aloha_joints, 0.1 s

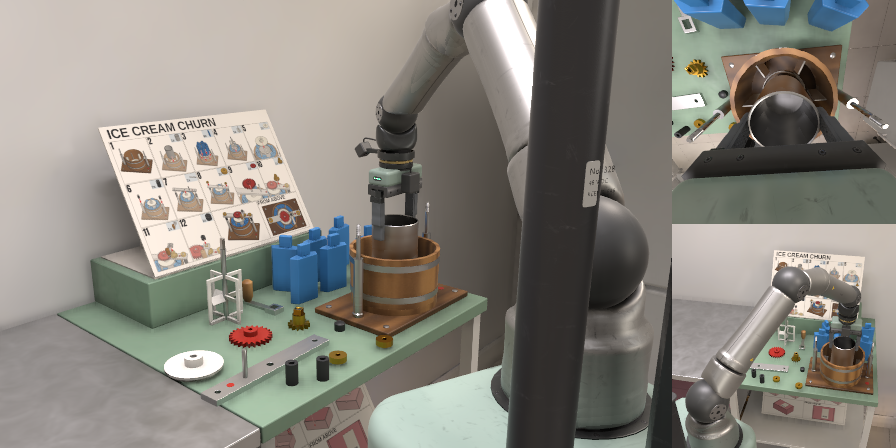R joints 19 44 8 80 -6 56 -31, 632 -147 159, 0 0 -100, 37 -93 0, 90. Torso joints 574. Base. Camera -409 505 512, 86 -43 -27, -45 -89 -1
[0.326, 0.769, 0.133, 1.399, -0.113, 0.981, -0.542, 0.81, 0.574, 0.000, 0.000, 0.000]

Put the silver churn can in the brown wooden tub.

[0.325, 0.791, 0.130, 1.413, -0.116, 0.943, -0.539, 0.69, 0.574, 0.000, 0.000, 0.000]
